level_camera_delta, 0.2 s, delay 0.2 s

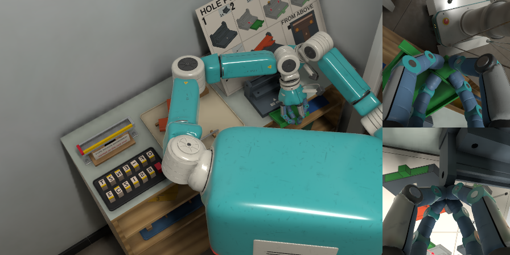R 178 1320 1121, -44 80 40, -89 -42 -16, 3, tips 0 -7 121, 7 0 122, 0 9 123, -9 0 123. L 215 1354 921, 17 92 -35, 41 -39 -83, 16, tips 0 13 122, 12 0 122, 0 -17 122, -12 0 122. Base. Camera 1415, -7 83 56, 100 9 0

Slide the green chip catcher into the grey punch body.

R502521501497501498520t500479507i525500508m500500499r500500499 L500503504500500500485t500480487i471502478m500526484r529502478 B500500500
